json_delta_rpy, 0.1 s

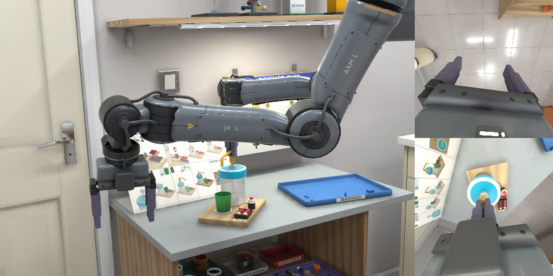R 568 -327 196, 0 0 -100, -100 -4 0, 8. L 526 394 228, 11 -12 -99, -78 -63 -1, 94. Base. Camera -10 1195 570, 39 -90 -20, -92 -39 -4

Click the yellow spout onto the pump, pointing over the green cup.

{"right": {"position": {"x": -1.4, "y": 0.5, "z": -3.0}, "grip": 0.00}}
